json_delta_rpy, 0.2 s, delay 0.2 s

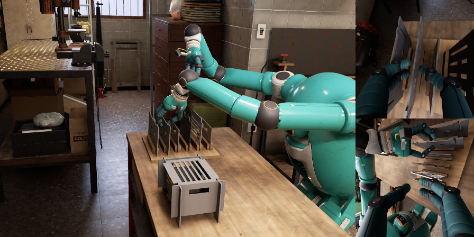R 522 -190 268, 13 64 -75, 19 -76 -62, 16, tips 0 -17 145, 12 16 147, -12 16 147. L 657 -124 116, 23 -49 -84, -97 -10 -21, 17, tips 0 17 146, 12 -16 147, -12 -16 147. Base. Camera 952 1127 571, -25 -91 -32, -97 26 3

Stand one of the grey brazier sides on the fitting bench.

{"left": {"grip": 0.02, "thumb": {"thumb_x": 0.0, "thumb_y": -2.3, "thumb_z": 0.0}, "index": {"index_x": 0.0, "index_y": 2.6, "index_z": 0.1}, "middle": {"middle_x": 0.0, "middle_y": 2.6, "middle_z": 0.1}}}
